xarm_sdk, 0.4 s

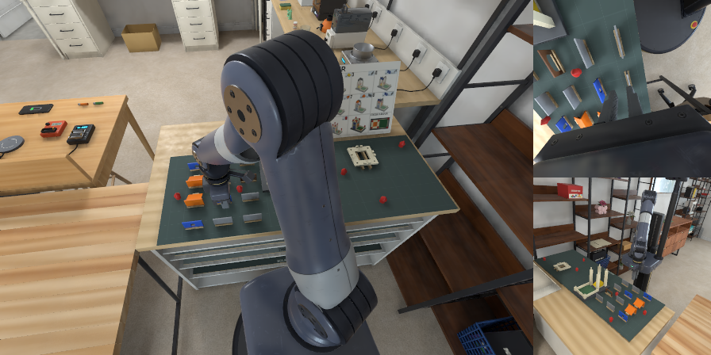R 401 176 131, -1 0 -100, -100 7 1, 19. Base. Camera 12 137 747, 58 -14 -80, -23 -97 0
arm.set_servo_cartesian([400.7, 176.1, 130.7, 179.5, -0.2, -93.9])
arm.set_gripper_position(143)
base.move(0.0, 0.0, 0.0)

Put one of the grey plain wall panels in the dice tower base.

arm.set_servo_cartesian([387.6, 196.7, 95.8, 179.5, -0.4, -95.9])
base.move(0.0, 0.2, 0.0)
